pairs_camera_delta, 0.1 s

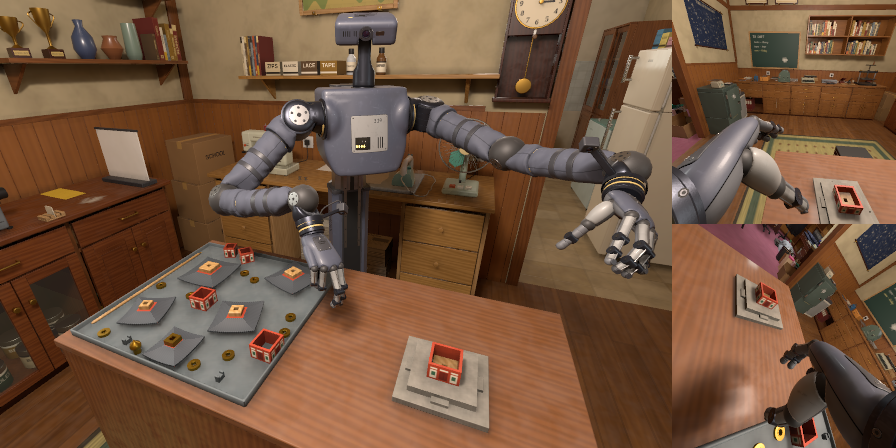R -20 158 771, -7 94 32, 54 30 -78, 70, tips 15 4 124, 24 89 125, 6 89 125, -10 40 66, -21 39 59. L 423 47 563, -66 74 11, -1 -16 99, 96, tips 15 12 123, 21 -106 124, 4 -106 125, -13 -107 122, -28 -104 102. Base. Camera 580, -1 -91 -42

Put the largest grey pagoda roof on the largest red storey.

R: position x=-52 y=-10 z=+32 rotation rx=+1.1 ry=+7.7 rz=+2.5 grip=+1 thumb thumb_x=+0 thumb_y=+0 thumb_z=+0 index index_x=+0 index_y=+0 index_z=+0 middle middle_x=+0 middle_y=+0 middle_z=+0 ring ring_x=+0 ring_y=+0 ring_z=+0 little little_x=+0 little_y=-1 little_z=+1 | L: position x=+0 y=+0 z=+0 rotation rx=+0.0 ry=+0.0 rz=-0.1 | base forward=+0 left=+0 turn_left=+0.0
